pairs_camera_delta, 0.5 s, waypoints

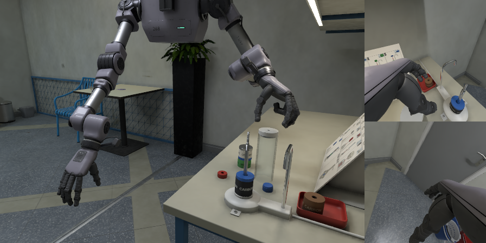R -315 231 783, 0 96 28, -33 26 -91, 96, tips 15 -12 123, 26 105 124, 5 106 125, -16 106 122, -40 102 103. L 257 -5 683, -29 95 -10, -77 -17 61, 63, tips 15 -8 124, 24 -86 125, 5 -86 125, -11 -40 66, -27 -38 59. Base. Camera 1226, 0 -96 -28

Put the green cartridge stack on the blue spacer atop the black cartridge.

R: position x=+0 y=+0 z=+0 rotation rx=-0.1 ry=+0.0 rz=+0.1 | L: position x=+28 y=-9 z=+113 rotation rx=-0.2 ry=+0.2 rz=+0.2 grip=+1 thumb thumb_x=+0 thumb_y=-1 thumb_z=+0 index index_x=+0 index_y=-1 index_z=+0 middle middle_x=+0 middle_y=-1 middle_z=+0 ring ring_x=+0 ring_y=+0 ring_z=+0 little little_x=+0 little_y=+0 little_z=+0 | base forward=+0 left=+0 turn_left=+0.0
